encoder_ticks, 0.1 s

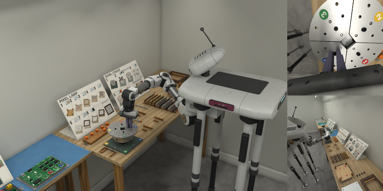R joints 33 109 -77 120 -67 91 -15, 579 205 986, 0 1 -100, 97 25 0, 9. Torso joints 581. Base. Camera -488 1559 2063, 51 -73 -45, -82 -57 -2
2424,3293,1172,3410,1289,3082,1874,9,581,0,0,2048

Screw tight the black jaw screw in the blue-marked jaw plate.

2424,3302,1169,3408,1294,3074,2235,0,581,0,0,2048
